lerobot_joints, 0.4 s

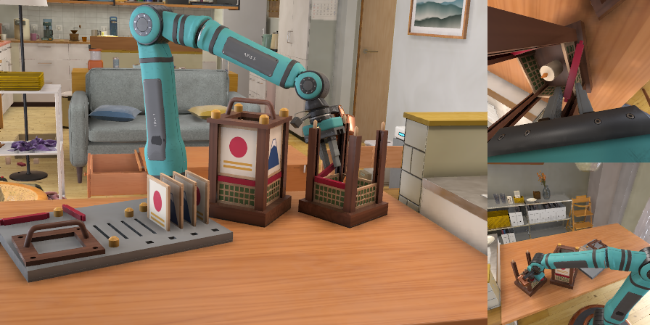R joints -37 -13 123 -9 49 -65, 492 294 123, 35 12 -93, -89 -27 -37, 25. Camera 1846 -696 519, -86 45 -24, 46 89 3
{"j1.pos": -37.1, "j2.pos": -13.0, "j3.pos": 123.3, "j4.pos": -8.8, "j5.pos": 49.0, "j6.pos": -65.4, "grip.pos": 23}

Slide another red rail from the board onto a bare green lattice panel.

{"j1.pos": -36.2, "j2.pos": -12.6, "j3.pos": 114.4, "j4.pos": -5.1, "j5.pos": 62.6, "j6.pos": -69.1, "grip.pos": 23}
